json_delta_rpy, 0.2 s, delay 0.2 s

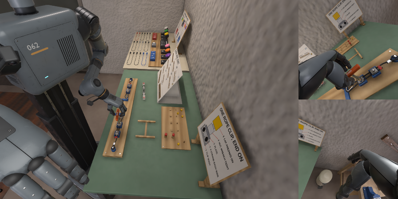R 477 -282 532, 0 0 -100, 100 0 0, 96, tips 17 -13 122, 29 106 123, 6 107 125, -18 107 121. L 241 129 135, 0 0 -100, -90 -43 0, 29, tips 17 -24 124, 26 -69 124, 6 -69 125, -13 -40 66. Base. Camera 671 -299 794, -34 65 -68, 88 47 2

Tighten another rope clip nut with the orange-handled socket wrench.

{"left": {"position": {"x": -0.3, "y": -0.2, "z": -0.2}, "rotation": {"roll": 0.0, "pitch": 0.0, "yaw": -1.0}, "grip": 0.20, "thumb": {"thumb_x": 0.0, "thumb_y": -2.5, "thumb_z": 0.0}, "index": {"index_x": 0.0, "index_y": 2.0, "index_z": 0.0}, "middle": {"middle_x": 0.0, "middle_y": 2.5, "middle_z": 0.0}}}
